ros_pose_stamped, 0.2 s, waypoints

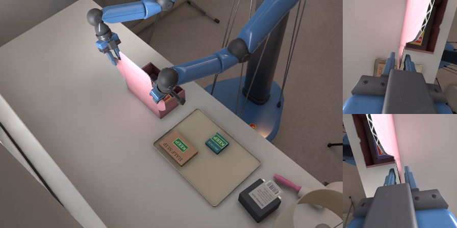R 620 -296 202, 1 37 -93, 100 -2 0, 26. L 624 2 202, 0 -37 -93, -100 1 0, 26. Base. Camera 1125 766 1455, -32 -45 -84, -73 67 -8
right_pose: {position: {x: 0.6202, y: -0.2964, z: 0.2023}, orientation: {x: -0.699, y: -0.689, z: -0.136, w: 0.133}}
right_gripper: {position: 0.0259}
left_pose: {position: {x: 0.6245, y: 0.0015, z: 0.2018}, orientation: {x: 0.689, y: -0.699, z: 0.134, w: 0.135}}
left_gripper: {position: 0.0262}
base: {forward: 0.0000, left: 0.0000, turn_left: 0.000}

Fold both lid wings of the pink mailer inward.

right_pose: {position: {x: 0.6200, y: -0.2969, z: 0.2018}, orientation: {x: -0.700, y: -0.689, z: -0.136, w: 0.133}}
right_gripper: {position: 0.0000}
left_pose: {position: {x: 0.6245, y: 0.0019, z: 0.2015}, orientation: {x: 0.689, y: -0.699, z: 0.134, w: 0.136}}
left_gripper: {position: 0.0002}
